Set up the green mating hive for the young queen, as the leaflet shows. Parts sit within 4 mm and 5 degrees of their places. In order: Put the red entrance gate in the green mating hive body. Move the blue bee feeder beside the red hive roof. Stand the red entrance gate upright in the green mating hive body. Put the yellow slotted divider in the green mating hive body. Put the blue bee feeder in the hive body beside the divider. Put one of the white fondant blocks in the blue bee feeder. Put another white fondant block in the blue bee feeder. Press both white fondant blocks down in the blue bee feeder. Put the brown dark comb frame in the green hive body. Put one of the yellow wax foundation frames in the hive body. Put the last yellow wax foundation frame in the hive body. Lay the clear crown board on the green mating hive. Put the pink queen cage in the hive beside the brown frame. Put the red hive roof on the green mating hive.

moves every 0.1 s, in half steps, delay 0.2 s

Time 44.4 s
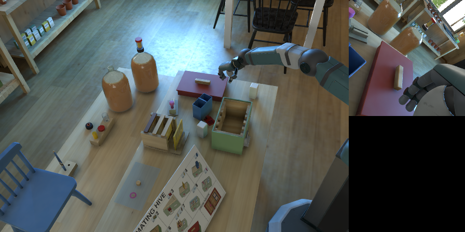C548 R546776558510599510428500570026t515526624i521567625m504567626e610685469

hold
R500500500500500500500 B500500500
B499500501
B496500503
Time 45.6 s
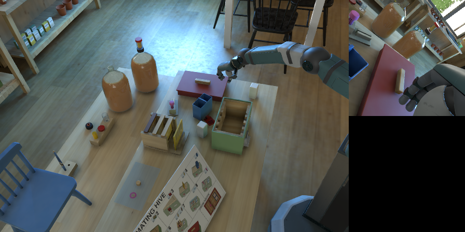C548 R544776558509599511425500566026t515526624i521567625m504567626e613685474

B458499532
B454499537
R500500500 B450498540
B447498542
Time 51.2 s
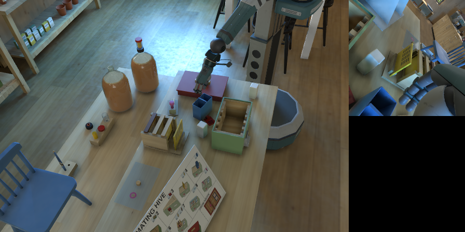C548 R513777540489599509437500423026t515526624i521567625m504567626e595686611

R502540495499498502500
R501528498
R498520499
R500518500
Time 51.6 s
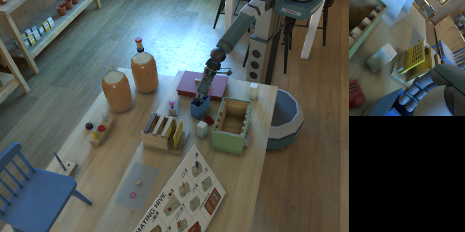C548 R514788538489599509438500422026t515526624i521567625m504567626e595698610

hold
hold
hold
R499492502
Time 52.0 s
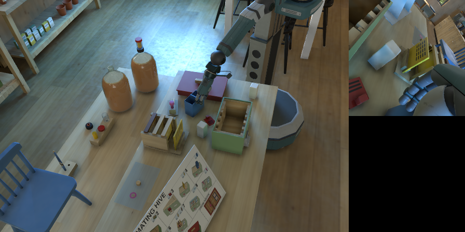C548 R513792538488599509438500422026t515526624i521567625m504567626e595701610

R499482502
R500468500
R497458501
R483448512502502501500
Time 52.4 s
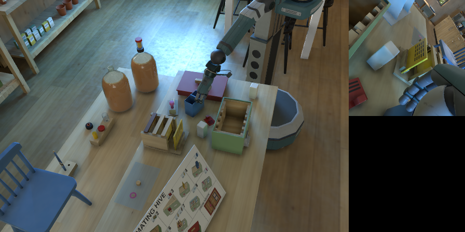C548 R513790538488599509438500422026t515526624i521567625m504567626e595700610

R465446524
R451468535503502503500
R449500538503502503500
R466512526
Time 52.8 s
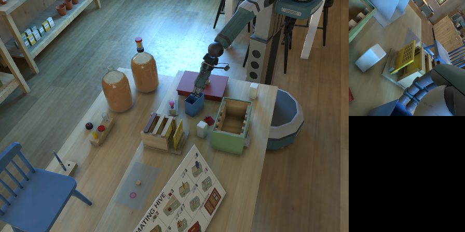C548 R508779541487599510437500422026t515526624i521567625m504567626e594693611

hold
R499498502500500500500
hold
R499504502
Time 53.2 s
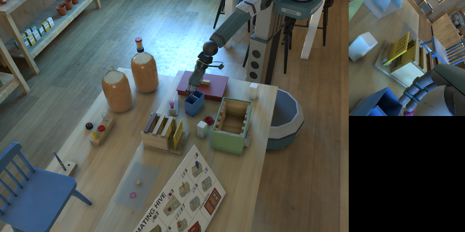C548 R503781545486598512436500423026t515526624i521567625m504567626e592698614

R498526499
R498548499
R501550498
R500536500
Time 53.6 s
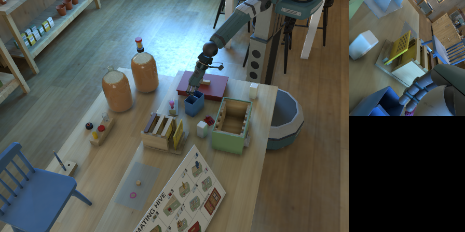C548 R503784545486598512436500423026t515526624i521567625m504567626e592700614

R500524500
R500518500
R500510500
hold
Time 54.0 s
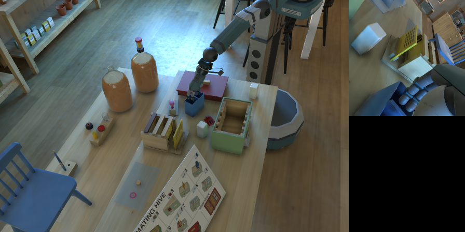C548 R503791545486598512436500423026t515526624i521567625m504567626e593711614

hold
Rt500505500i500495500m500494500
R500500500
Rt500505500i500495500m500494500
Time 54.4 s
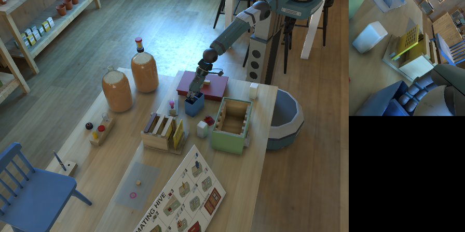C548 R503792545486598512436500423026t515526624i521567625m504567626e593713615

Rt500504500i500495500m500494500
Rt500504500i500495500m500494500
Rt500504500i500494500m500494500
Rt500504500i500494500m500494499
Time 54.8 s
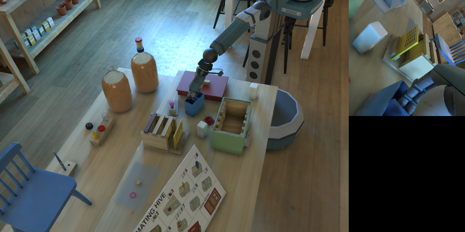C548 R503792545486598512436500423012t515532624i521561626m504559626e593713615

Rt500505500i500494500m500494499
Rt500503500i500494500m500499500
Rt501506498i500496498m500498499
Rt501513495i499493496m500496497
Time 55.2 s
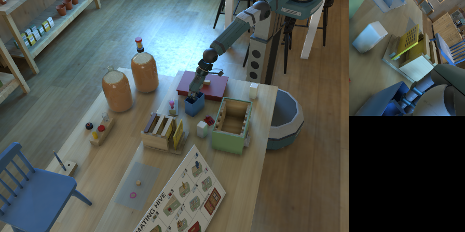C548 R503792545486598512436500423003t515536625i521554626m504553626e593713615

Rt502519492i499490494m500494496
hold
Ri499488495m501493497
R500498500t501516494
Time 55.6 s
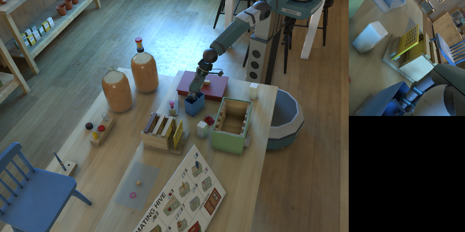C548 R503792545486598512436500423001t515538624i521554625m504553625e593713615

R500490500
R500480500
R500466500
R502456501
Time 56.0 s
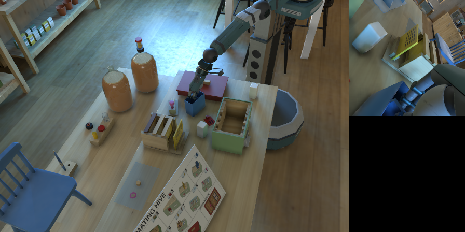C548 R502791545486598512436500423001t515538624i521554625m505553625e593712615

R511440505
R528430511
R554436522500498500500
R576452535
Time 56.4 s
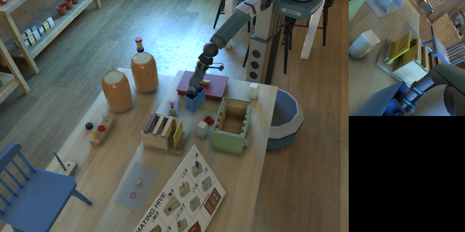C548 R504781546486598511436500423001t515538624i521553625m505553625e592699614

R590466543501496498500
R591472546503496499500
R591474546503496499500
R589474545
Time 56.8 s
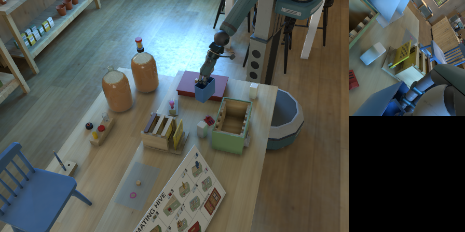C548 R519771553485598511438499422001t515538624i521553625m505553625e597670616

R588474547501498498500
R583476545501498498500
R553484529
R521496512
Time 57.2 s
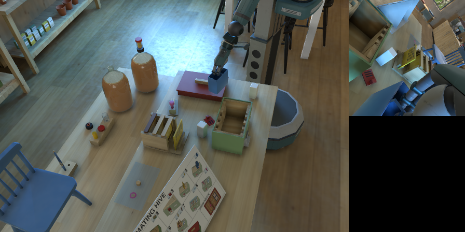C548 R537766563485598510440499420001t515538624i521553625m505553625e605651620

R502504501503500497500
hold
hold
R520498481500494500500
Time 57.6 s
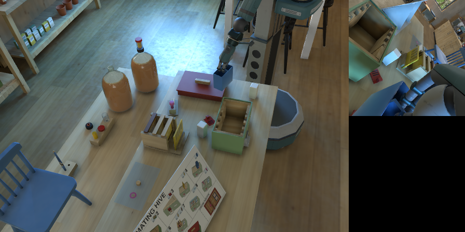C548 R542765565486598511440500420001t515538624i521553625m505553625e609646622

R535500463499490502500
R530500468499492502500
hold
hold
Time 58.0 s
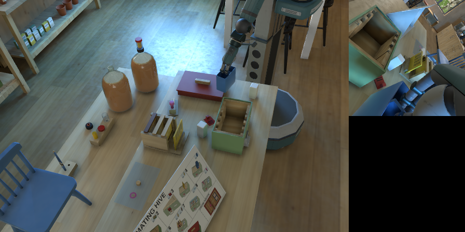C548 R546765560485598510444500417001t515538624i521553625m505553625e610646621

hold
R503500497
B494500503
B483500509
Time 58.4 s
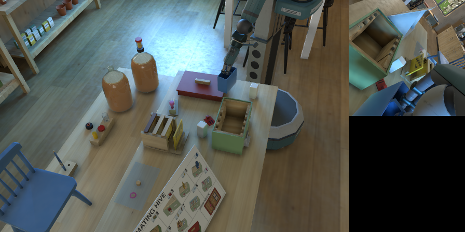C548 R547764560484598510444500417001t515538624i521553625m505553625e611646620

B469500517
B457499524
R497498501500498500500 B447499530
B440498534
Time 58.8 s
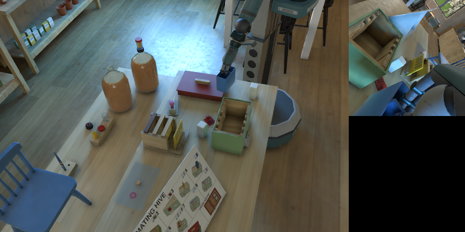C548 R544765562484598509447499415001t515538624i521553625m505553625e607646623

B435498537
B432498539
R500500500 B432498537
B436498537
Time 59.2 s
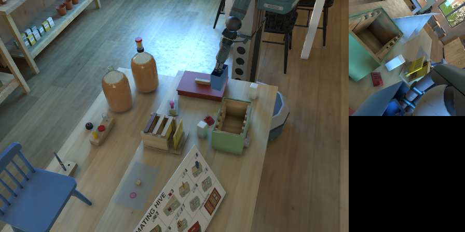C548 R536764566483598508456500410001t515538624i521553625m505553625e593646633

B442498534
B450498528
B459499522
B471499515
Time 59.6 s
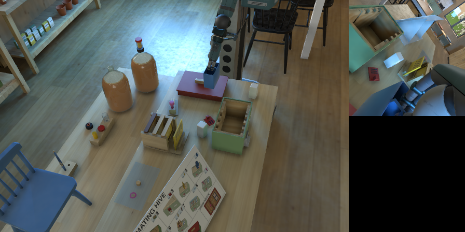C548 R526764570482598506466500406001t515538624i521553625m505553625e576646643

R500500500 B484500508
hold
hold
R502498501500500500500
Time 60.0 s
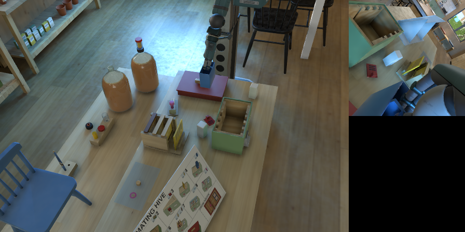C548 R521765572482598505469500405001t515538624i521553625m505553625e567646647

hold
hold
hold
hold
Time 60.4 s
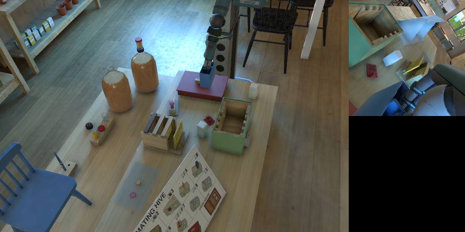C548 R522764572482598505469500405001t515538624i521553625m505553625e567646647

R540500481499492502500
R579500461499482502500
R604500451498478504500
R605502453497478503500
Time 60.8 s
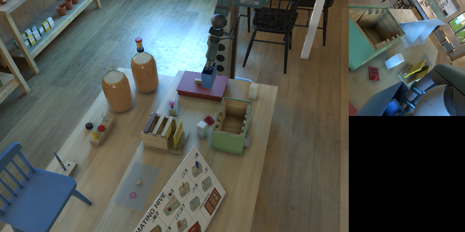C548 R527765570482598504473499404001t515538624i521553625m505553625e568646647

R602512459497478501500
R600530464497480501500t501517494i499489496m500492496
R584558470497484501500
R564582481498488499500
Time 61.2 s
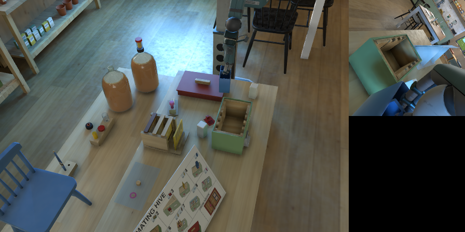C548 R547766561479598500489497401001t515538624i521553625m505553625e577646642

R541584488500492500500
R523572493
R512552497
R504536500
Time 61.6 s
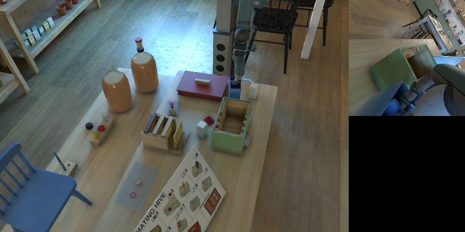C548 R558782557479598498497497400001t515537624i522553625m504553625e581655634

R502518501
hold
hold
hold
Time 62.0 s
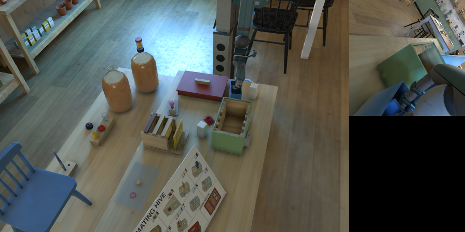C548 R559788557479598497497497400001t515537624i522553625m504553625e580662630

hold
R500504500498502499500
R498510499497504497500
R498514499
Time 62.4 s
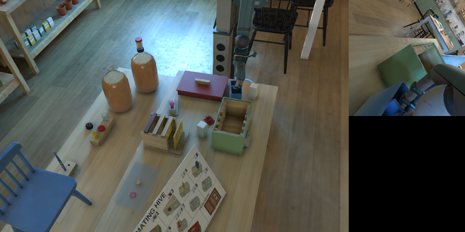C548 R560788556479598497497496400001t515537624i522553625m504553625e581662630

R500514500
R500510500
R500506500
hold
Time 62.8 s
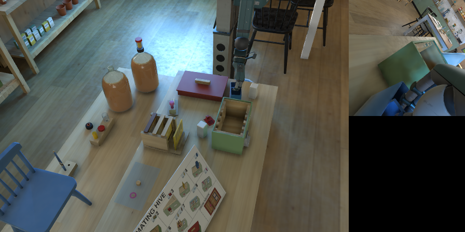C548 R560791556481598497495496400001t515537624i522553625m504553625e580664630

R500500500
hold
hold
Rt500509497i499495498m500496498
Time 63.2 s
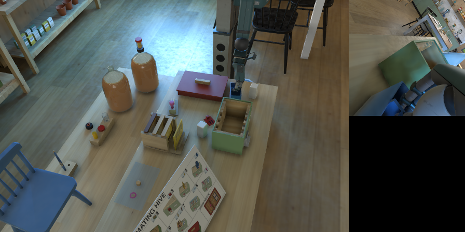C548 R559792556480598496495495400001t515537624i522553625m504553625e580664629

Rt500501500i500499500m500499500
Rt500498500i500502500m500502500
Rt500496500i500504500m500504500
Rt500490500i500515501m500509499
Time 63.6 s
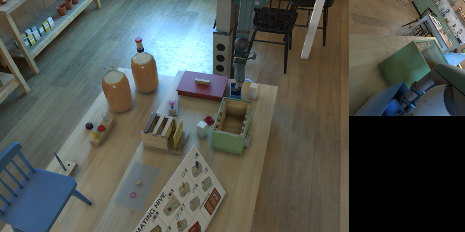C548 R559792556480598496495495400003t515536624i522554626m504553626e580664629

Rt500488500i500513500m500513500
R500500500500500500500t500493500i500509499
Rt500498500i500502499m500506500
hold
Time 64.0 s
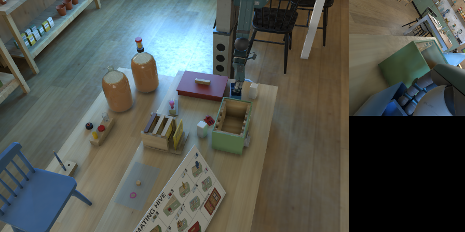C548 R559792556480598496495495400024t515526624i522567626m504564625e580664629

hold
R500496500
R500488500
R500474500
R500462500
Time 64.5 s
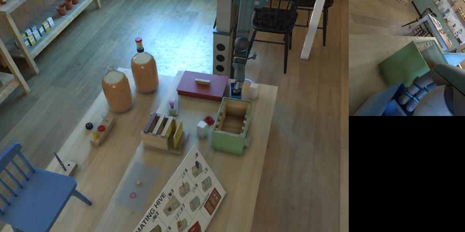C548 R559791556480598496495495400027t515526624i522568625m504568625e580664629

R501446503
R501428503
R500434500
R500464500
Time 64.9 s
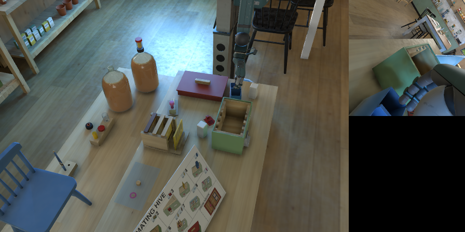C548 R560782556480598496495495400027t515526624i522568625m504568625e581658632

hold
hold
hold
Rt500499500i500502500m500499500
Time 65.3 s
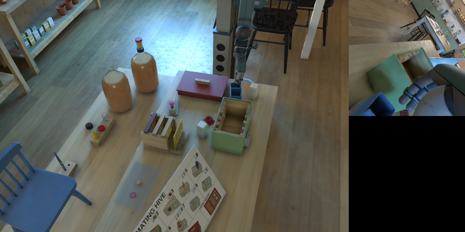C548 R560776556480598496495495400027t515526624i522568625m504568625e582652636

Rt500491501i499511502m500492496
Rt499478502i496525502m501479477
Rt500470500i495529500m502478461
Rt500471497i495526496m501487458
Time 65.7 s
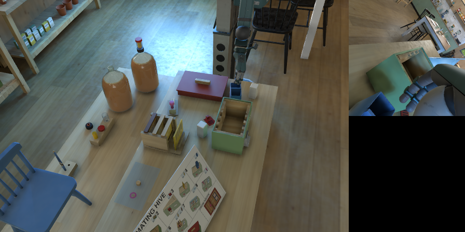C548 R560776556480598496495495400032t515521625i521574627m504563622e582652636

Ri498515496m501496476
Rt500490498i498507498m501500488
Rm500499495
Rm500500496
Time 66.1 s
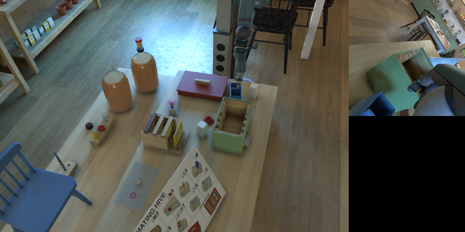C548 R560776556480598496495495400068t515490623i516602625m506544579e582652636

hold
R496498500499506497500t500511501i500484501
R488498501496516489500t500516502i500483502
R481498502491524485500t500515501i500485501
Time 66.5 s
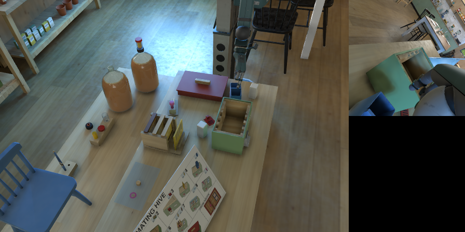C548 R560776556481598496495495400071t515488623i515605624m506544574e582652636

R480500506492526483500t500512500i500488500
R480500506492526483500t500511500i500489500
R480500506492526483500t500512500i500489500
R478500505490528482500t500511500i500489500
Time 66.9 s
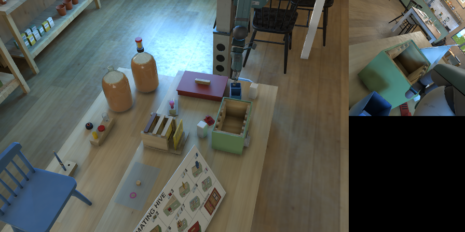C548 R556775557490599494478492403042t515506625i515584626m506544574e580652636

R480500506490528482500t500510500i500495500
R480500506490526482500t500499500
R480500506490526482500t500503499i500493499m500500499
R483500503493520486500t500503500i500498500m500500501
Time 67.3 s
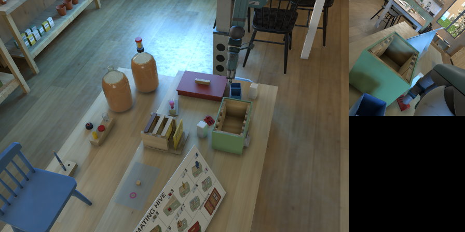C548 R553775558502599488458490410025t515519625i515573626m506544574e578653637

Rt500507499i500494499m500500499
R497500501t500503500i500501500m500500501
R499500502500500500500
hold
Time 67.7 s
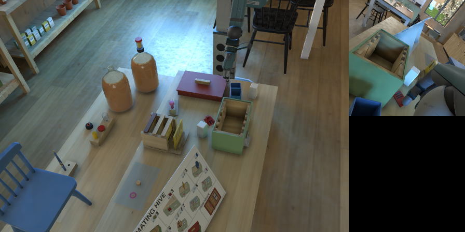C548 R550775558508598484448490415019t515522624i515569625m506544574e576653637

B496500499
B488500498
B480500497
B481500497
hold
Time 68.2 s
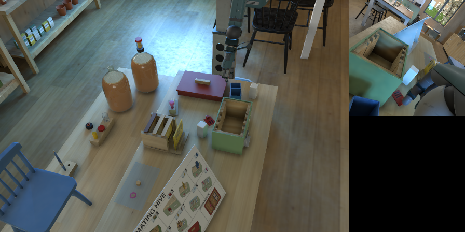C548 R548775559508598484447490416020t515522624i515571625m506543574e574653638

hold
hold
hold
R495500502
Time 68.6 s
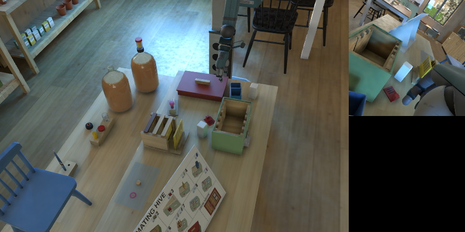C548 R543775561508598484447490416020t515522624i515571625m506543574e569653640

hold
hold
hold
hold
